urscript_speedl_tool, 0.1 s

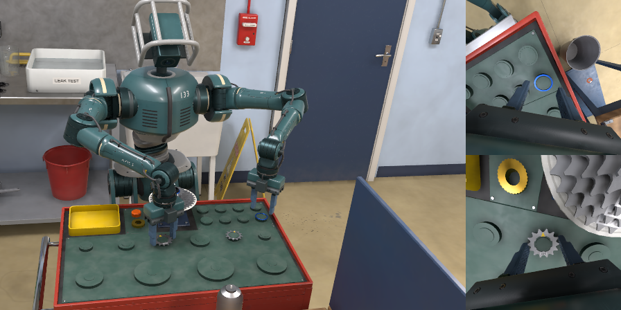R -125 916 1301, 0 100 0, 78 0 63, 58. L 177 889 1471, 0 100 0, 89 -1 -45, 54. Base. Camera 1898, 4 43 90, 100 -9 0

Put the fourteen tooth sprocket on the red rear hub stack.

speedl(in_tool([0.011, 0.003, -0.070, 0.00, 0.00, 0.00]), a=5) # right
rq_move(138) # right
speedl(in_tool([0.000, 0.000, 0.000, 0.00, 0.00, 0.00]), a=5) # left
rq_move(130) # left
set_base([0.000, 0.000, 0.00])
